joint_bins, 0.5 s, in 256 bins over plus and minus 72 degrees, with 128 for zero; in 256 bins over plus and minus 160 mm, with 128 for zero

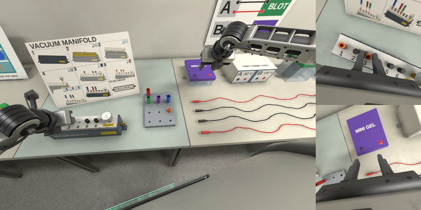R joints 73 71 -85 105 -122 66 61, 498 -388 165, 43 -16 -89, -35 -94 0, 50. L joints 31 55 -51 118 -146 73 52, 450 238 95, 50 -2 -87, -5 -100 0, 23. Torso joints 474. Base. Head -18 54. Camera 110 -23 538, 56 -18 -81, -31 -95 0

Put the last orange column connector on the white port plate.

128 128 128 128 128 128 128 115 135 127 131 134 135 139 127 53 128 128 128 128 128 128
